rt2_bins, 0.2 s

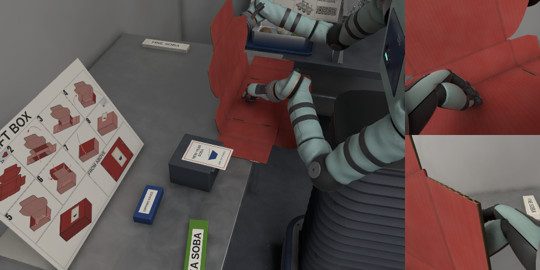R 532 -318 916, 2 87 -49, 100 -2 0, 55, tips 15 6 104, 18 73 106, 4 73 105. L 416 -175 815, 15 -49 -86, -98 3 -18, 0, tips 11 -44 102, 18 -35 101, 3 -44 101. Base. Camera 356 842 1556, 17 -73 -67, -98 -21 -1

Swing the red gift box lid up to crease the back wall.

0 102 134 131 109 128 138 73 129 127 128 128 128 128 128 128 128 128 128 128 128 128 128 255 127 134 130 129 124 130 128 127 128 128 128 128
